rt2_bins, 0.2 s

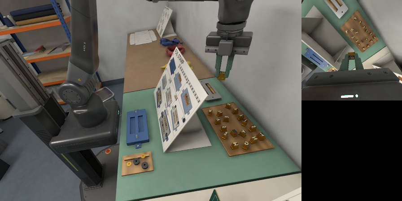R 611 -161 279, 1 0 -100, 81 -59 1, 17. Base. Camera 370 -568 541, -1 78 -62, 98 -10 -14

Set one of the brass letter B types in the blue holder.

0 93 133 156 128 129 145 255 128 128 128
